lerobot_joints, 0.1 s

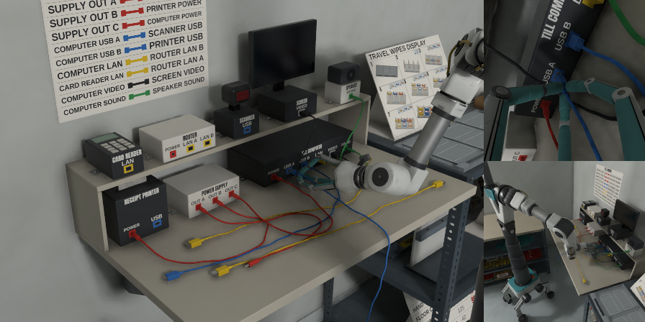R joints 43 75 -111 91 -47 -61 -17, 513 -580 880, 86 -40 -31, -22 26 -94, 5, tips 0 -8 200, 8 4 201, -7 5 201. Torso joints 483. Base. Camera 107 860 1621, 35 -84 -42, -93 -38 -1
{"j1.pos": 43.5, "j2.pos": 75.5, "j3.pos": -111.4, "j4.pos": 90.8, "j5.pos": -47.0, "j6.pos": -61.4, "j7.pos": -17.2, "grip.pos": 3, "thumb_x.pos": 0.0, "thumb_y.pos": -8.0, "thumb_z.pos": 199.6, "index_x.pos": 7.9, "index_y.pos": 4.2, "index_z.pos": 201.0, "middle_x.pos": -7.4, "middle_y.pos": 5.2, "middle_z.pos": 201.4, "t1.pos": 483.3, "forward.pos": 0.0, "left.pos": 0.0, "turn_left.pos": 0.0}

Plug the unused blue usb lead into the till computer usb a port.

{"j1.pos": 43.5, "j2.pos": 75.5, "j3.pos": -111.4, "j4.pos": 90.8, "j5.pos": -47.0, "j6.pos": -61.4, "j7.pos": -17.2, "grip.pos": 0, "thumb_x.pos": 0.0, "thumb_y.pos": -3.3, "thumb_z.pos": 199.0, "index_x.pos": -1.9, "index_y.pos": -1.8, "index_z.pos": 196.7, "middle_x.pos": -0.9, "middle_y.pos": 0.6, "middle_z.pos": 198.6, "t1.pos": 483.3, "forward.pos": 0.1, "left.pos": 0.1, "turn_left.pos": 0.0}
